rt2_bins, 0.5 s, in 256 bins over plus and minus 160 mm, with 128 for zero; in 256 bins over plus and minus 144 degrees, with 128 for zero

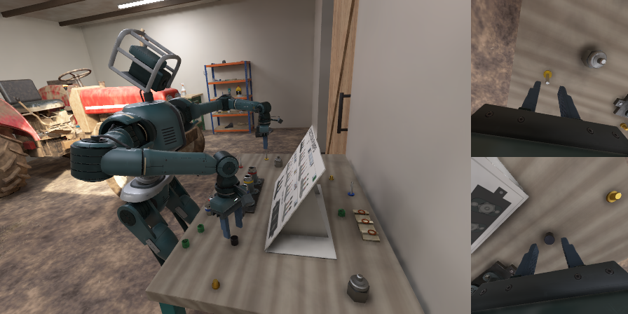R 455 -337 56, 2 0 -100, -43 -90 -1, 46. L 466 344 87, 0 -1 -100, 7 -100 1, 35. Base. Camera 639 -868 495, -26 90 -35, 96 25 -9

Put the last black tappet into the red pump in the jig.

0 128 129 108 128 128 128 148 128 128 128 128 128 128 174 128 128 128
